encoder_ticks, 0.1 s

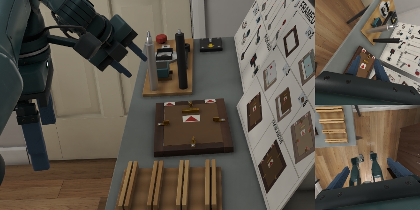R joints 97 35 -81 123 -78 98 -91, 339 -95 1054, 0 0 -100, 0 -100 0, 110. L joints 92 64 -107 119 -137 84 172, 484 356 952, 49 42 -76, 78 18 60, 40. Torso joints 408. Base. Camera 461 -725 1415, 5 88 -47, 99 -11 -9
3149,2448,1126,3443,1158,3161,1009,110,3099,2774,828,3407,490,3006,4008,40,408,0,0,2048

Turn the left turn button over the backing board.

done
